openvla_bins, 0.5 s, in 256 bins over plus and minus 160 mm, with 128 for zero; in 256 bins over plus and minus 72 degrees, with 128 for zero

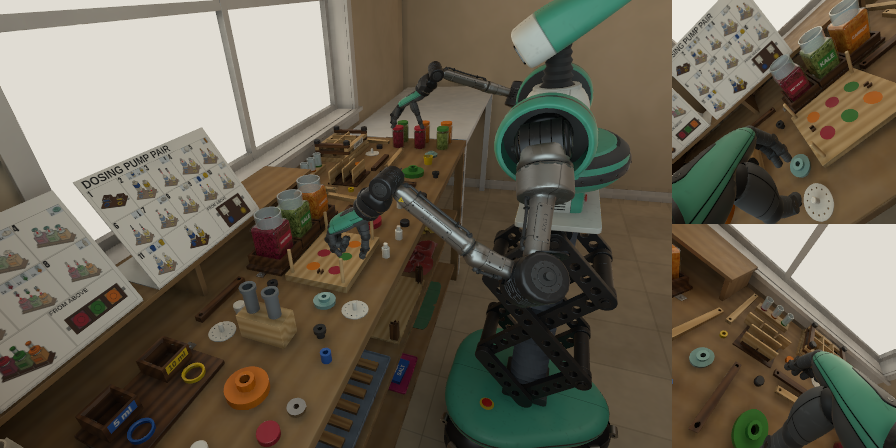R 278 -383 1546, 11 86 49, -88 -15 45, 96, tips 15 -12 123, 21 106 124, 4 106 125, -13 107 122, -28 104 102. L 35 65 931, 10 86 49, 88 16 -46, 40, tips 15 -19 124, 24 -73 126, 6 -74 125, -10 -40 66, -21 -39 60. Base. Camera 670, -10 -87 -48

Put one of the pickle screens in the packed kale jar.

128 128 128 128 128 128 255 128 128 128 128 128 128 128 128 128 128 128 128 128 128 128 130 185 144 128 128 128 75 128 129 128 128 131 128 128 129 128 129 129 128 128 128 127 128 128 128
